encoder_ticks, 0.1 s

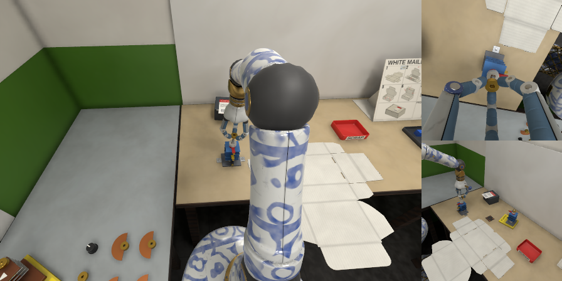R joints 6 21 -8 97 4 62 -168, 506 -90 155, 0 1 -100, -89 45 1, 21, tips 0 -18 147, 17 10 146, -15 9 146. Torso joints 487. Base. Head -15 47. Camera 17 131 691, 66 -17 -73, -26 -97 0
2112,2289,1961,3155,2088,2754,142,21,0,-18,147,17,10,146,-15,9,146,487,0,0,2048,1880,2584

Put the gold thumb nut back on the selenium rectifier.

2108,2286,1962,3165,2088,2747,146,6,0,-14,145,13,7,144,-12,6,144,487,0,0,2048,1880,2584
